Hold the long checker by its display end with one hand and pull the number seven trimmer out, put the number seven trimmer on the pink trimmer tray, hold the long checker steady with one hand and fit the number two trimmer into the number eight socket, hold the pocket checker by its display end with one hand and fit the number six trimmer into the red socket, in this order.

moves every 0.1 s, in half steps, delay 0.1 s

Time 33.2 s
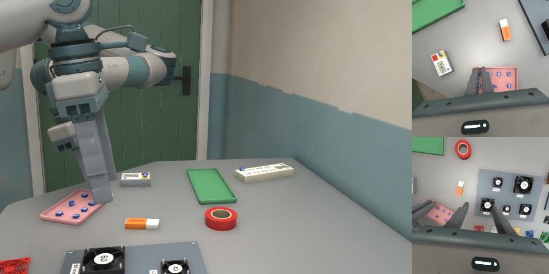C515 R470559375517599503517500401070e380519351 L453585425533594497491501400009e470519502

hold
hold
L498482501
L499466503499502498500
L500454504492510492500
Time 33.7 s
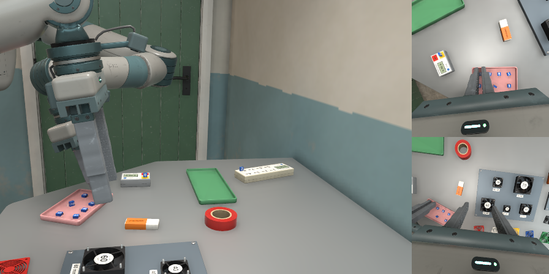C515 R470559375517599503517500401070e380519351 L453585425533594497490500400009e470519502

L503454512486520482500
L507454521481528476500
R498498510 L509454531477530473500
R493498544e509496507 L512454538477532473500
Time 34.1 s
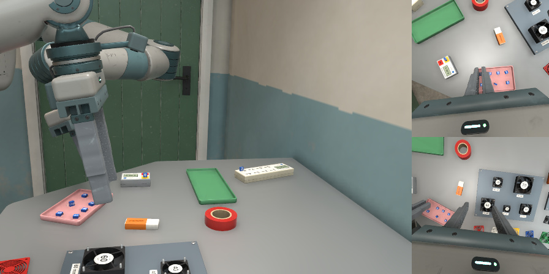C515 R470559374517599503517500401070e380519351 L454577426540591487480495402009e472515506

R488500584e516492511 L515454544477532473500
R484500614e525490517 L522454550479532472500
R482502624e528488520 L527452552477530473500
R482504624e533490527 L540452546477530473500
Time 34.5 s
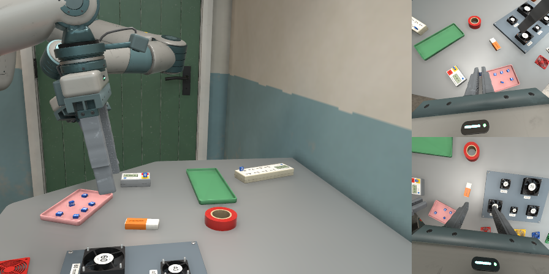C515 R468559389517598503517500401070e384518353 L457568434551578464458486410009e477510526

R481506622 L552454539477530473500
R481510622 L565456535477532473500
R481512622e542496541 L572460536477532473500
R481514622e546490545 L572460550477532473500
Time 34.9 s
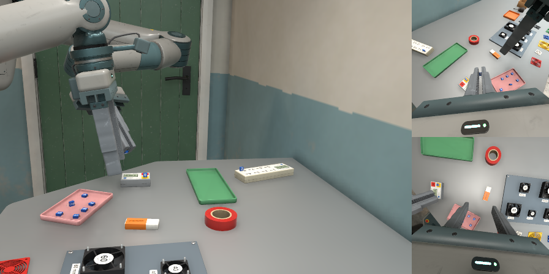C515 R465560407517598503517500401070e388518357 L465562440554565447442483420009e478507544

R481516622 L560462563476532471500
R480520620 L542466578476532471500
R479524618 L523470584476532471500
R481532611 L499474583476532471500
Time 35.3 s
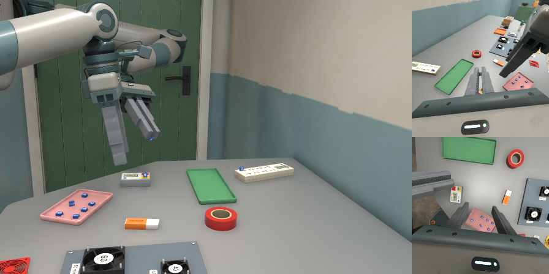C515 R462564431517599503517500401070e398519369 L478555452550545427423484438009e467506584

R483540601 L477478578477532473500
R487552580 L459484566477532473500
R489556559 L451490552477530473500
R493542534 L461496535481528476500
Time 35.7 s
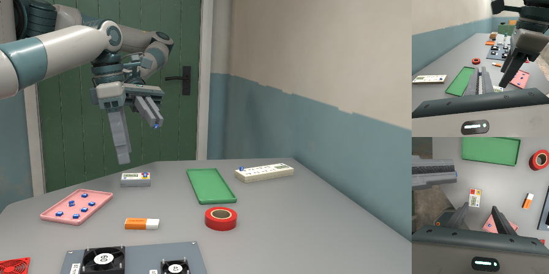C515 R460572448517599503517500401070e402524379 L474551465541526413411491455009e452508606

R494522516 L476500519484524479500
L490504511485522480500
L495504504490516487500
hold
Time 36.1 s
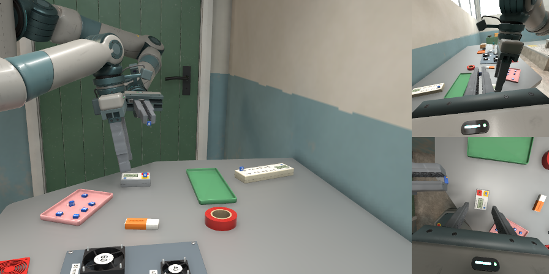C515 R460576451517599503517500401070e402526380 L471551469531512406405498469009e445512612

hold
L497496499
hold
hold
hold
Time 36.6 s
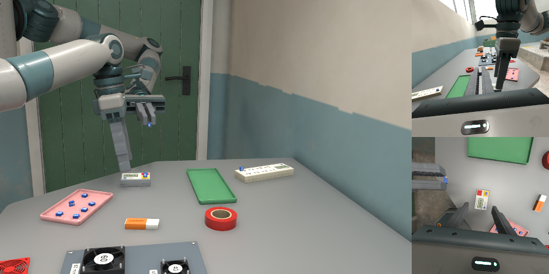C515 R460576451517599503517500401070e402526380 L471552470528511405404499471009e445513612

hold
R497498497 L495498498
R498498494 L494496496
hold
L496496495
hold
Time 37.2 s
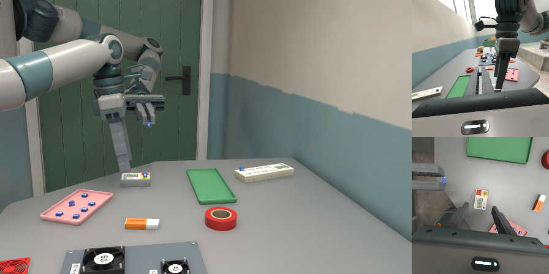C515 R460576451517599503517500401070e402526379 L470552469529511405404500471009e445513612

hold
L497498499
R498508501
R498530501
R498550501500500500487
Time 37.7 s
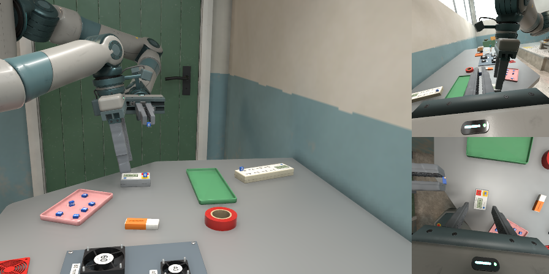C515 R460578451517599503517500401070e402527380 L470552469528511405404500471009e445513612

R498556501
R500544500
hold
R497508499
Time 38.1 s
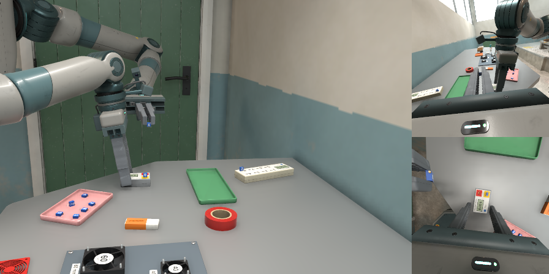C515 R460586451516599503517500401057e401531380 L470552469528511405404499471009e445513612

hold
hold
R497498499500500500460
R497498499500500500460
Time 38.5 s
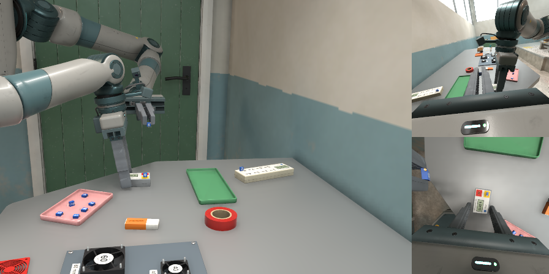C515 R460586451517599503517500401052e400532380 L470552469528511405404500471009e445513612

R497498499500500500490
R497498499500500500490
R497498499500500500490
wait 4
R497480499504500500500
R501460497509498500500
R508444488521494504500
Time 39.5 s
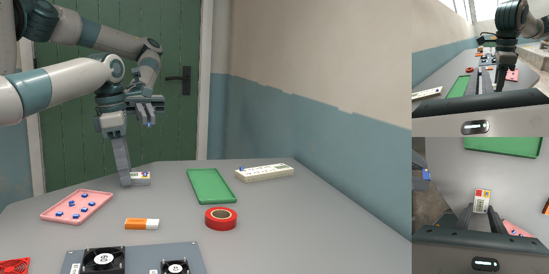C515 R460585451516599504517501401044e400531380 L470552469528511405404499471009e445513612

R515438478532490508500 L499498492
R523440468540488511500 L507504462
R528444464542488510500 L519508428
R527456467543488509500 L526512404
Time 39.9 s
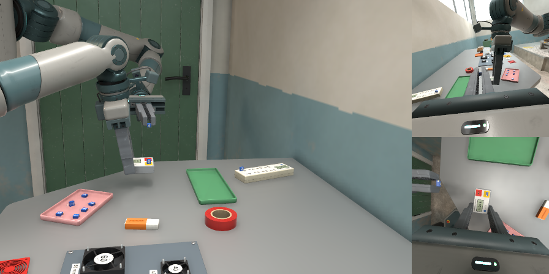C515 R464574446510596526523523405044e397528372 L472552464528511405404499472009e449516607

R521466473542490510500 L529514400
R510480483529492507500 L524514415
L517512434
L509512457
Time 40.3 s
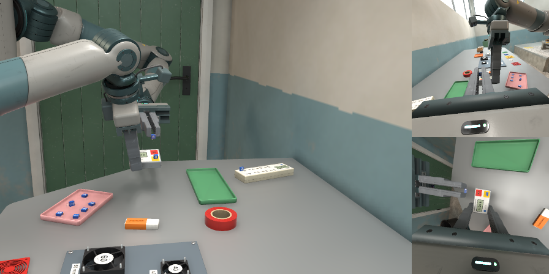C515 R467570443503590544526542413044e394529370 L476555449528511405404500472009e456521596

R498496501 L505514472
L502512484
L501510493
hold
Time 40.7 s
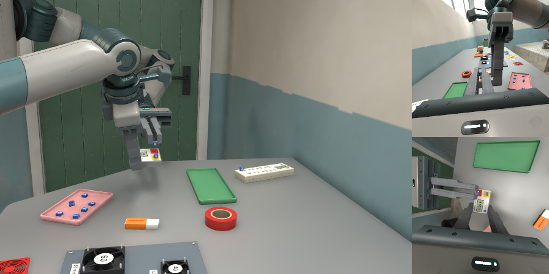C515 R467569443503589545526542413044e394529370 L478558445528511405404500471009e459524590

hold
L496498500
hold
R497498499
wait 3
L498502501
L496504502499498498500
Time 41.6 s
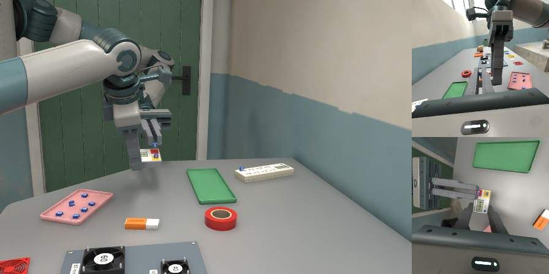C515 R467569443504589545526542413044e394529370 L478558445528511405404499471009e459524590

L496506502
L496506502
L497506503
L495508504
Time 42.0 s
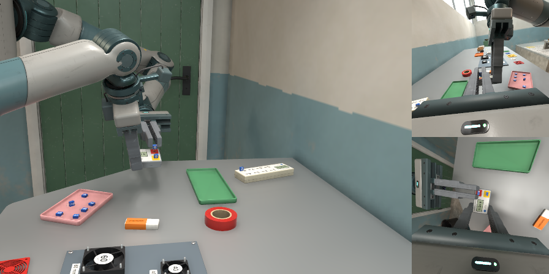C515 R467569443504589545526542413044e394529370 L478559445529510405404500470009e458525590

L495510504
L496512506
L496512506
L496512506
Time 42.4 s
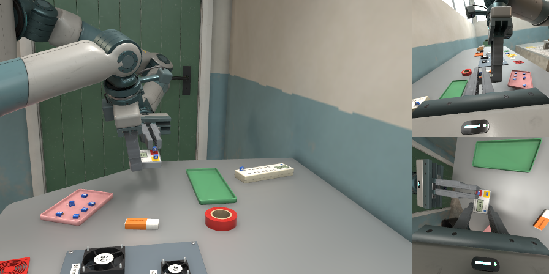C515 R467570443503590544526542413044e394529370 L477561446529509405404500471009e457527590

R499492498501502497500
L497504503
L498498501
R498492496 L497494499
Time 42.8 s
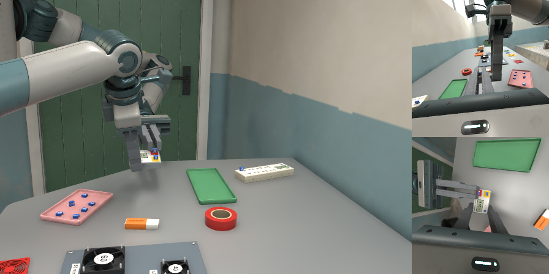C515 R467570443503590544526542413044e394529370 L477562446529509405404500471009e457528591

L497494497
L497496499
hold
hold
L497498499500500500510
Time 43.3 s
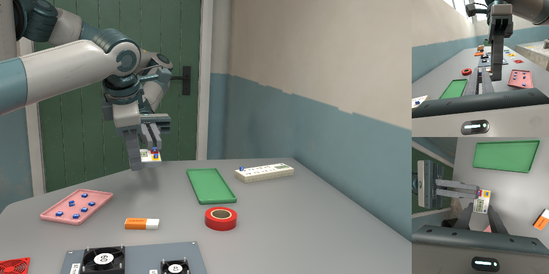C515 R467569443504589545526542413044e394529370 L477561446529510405404500471009e457527590

L497498499500500500506
hold
hold
L497494503
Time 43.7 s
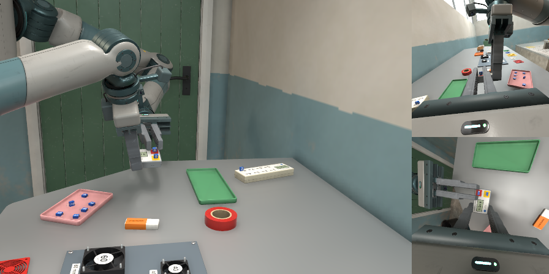C515 R467569443504589544526542413044e394529369 L477561446529510405404500471015e457527590

L491488515
L488480532
L478466555
R494500502497500499500 L474450575
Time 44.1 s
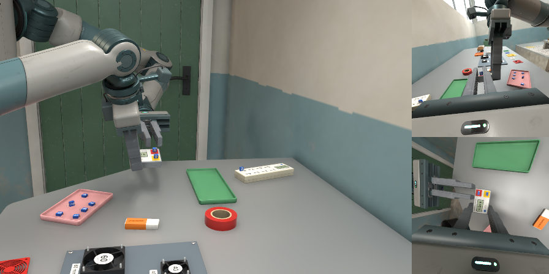C515 R467570443504589545526542413044e394529370 L476559449529510405404500470015e456525593

R489508509482504495500 L472432580
R482518519468508492500 L472420576500502500500
R472534530460512489500 L474414566
R466548537458514488500 L478418555500502500500
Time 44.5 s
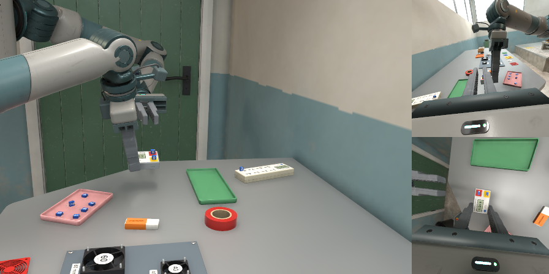C515 R465573446509595530524528407044e396528371 L472546465529511405404500471015e448513609

R467560534455514487500 L485444535
R473560527458512488500 L491472515
R483552516471508493500
R492538508
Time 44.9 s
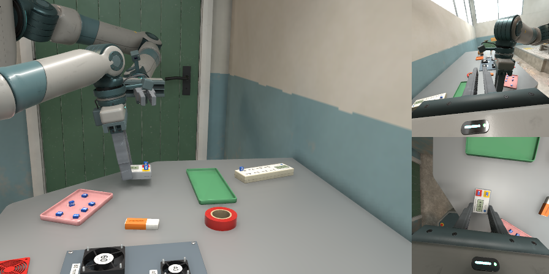C515 R460583451517598505517502402044e400530379 L470539469529511405404500471015e444507614

R496522500
R496510500500500500525
hold
hold
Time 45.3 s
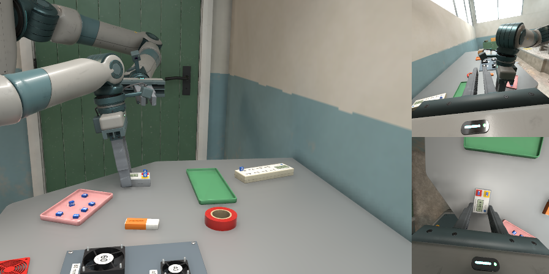C515 R460586451517599504517501401059e400531380 L470539469529511405404500471015e444507614

hold
hold
hold
R497472499e503496501 L499480498500500500515
R497444499 L504464498500500500530
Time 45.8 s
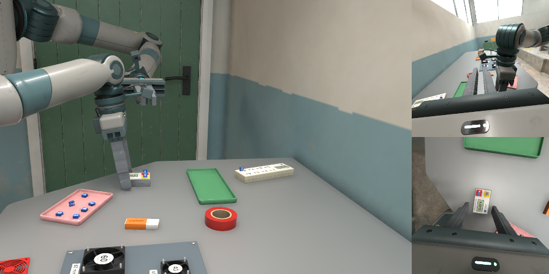C515 R460586451517599504517501401069e400531380 L470539469529511405404500471015e444507614

R497422499 L506452499
R497412499 L506450499500500500515
R497400499 L506450498
R497394499e524414490 L506452498
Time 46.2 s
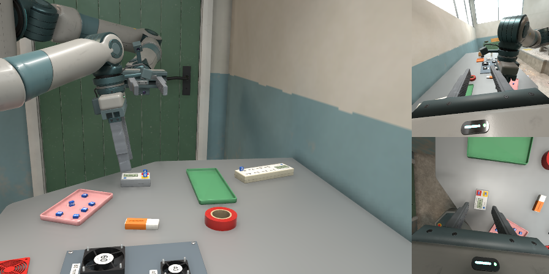C515 R460571451517598504517501401069e403524379 L472531469529511405404499471060e444503615

R497422499e519422489 L504466498
R497458499
L497494499
hold
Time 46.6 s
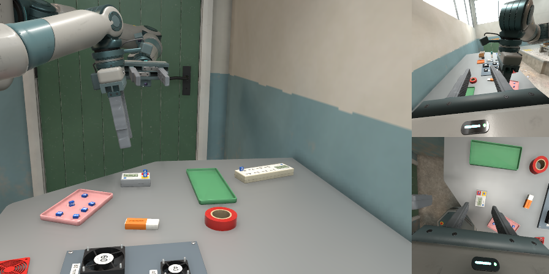C515 R460561451517599504517501401069e406514378 L473527469529511405404499471060e444501616

hold
hold
hold
hold
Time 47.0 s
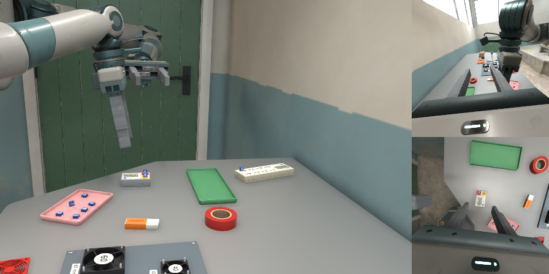C515 R460561451517599504517501401069e406514378 L473527469529511405404499471060e444501616

hold
hold
hold
hold
